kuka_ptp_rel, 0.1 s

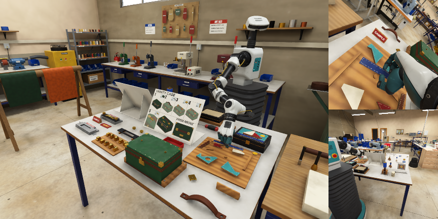R joints 8 56 68 27 -59 59, 397 -717 900, 7 2 -100, 39 -92 1, 8, tips 18 30 107, 18 62 108, 7 44 63, -10 41 57, -22 41 52. Torso joints 396. Base. Camera 904 -1485 1457, -77 52 -37, 56 83 0

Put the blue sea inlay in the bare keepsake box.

PTP_REL {A1 -0.53, A2 0.43, A3 0.32, A4 0.42, A5 0.09, A6 0.28}
GRIP(0.0)
